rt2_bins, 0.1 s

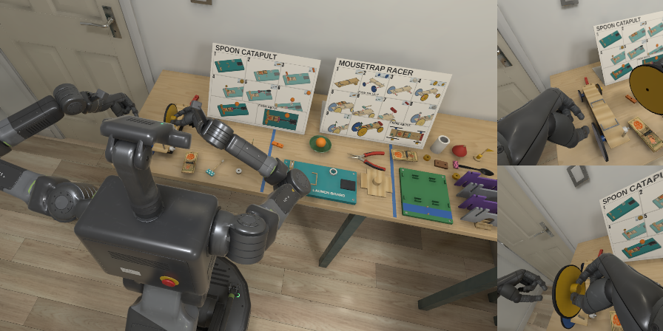R 429 103 221, -3 90 -44, 99 -2 -11, 7, tips 15 31 124, 15 61 126, 6 45 63, -10 43 56, -22 42 51. L 429 264 184, 0 -47 -88, -100 0 0, 5, tips 15 -33 124, 15 -61 125, 6 -44 74, -10 -40 66, -21 -39 60. Base. Camera -231 -270 1023, 55 10 -83, 21 -98 2

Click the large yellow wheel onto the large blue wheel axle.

0 127 127 113 128 128 128 255 128 128 128 128 128 128 128 128 128 128 128 128 128 128 128 127 128 112 128 128 128 242 128 128 128 128 128 128 128 128 128 128 128 128 128 128 128 128 128 128
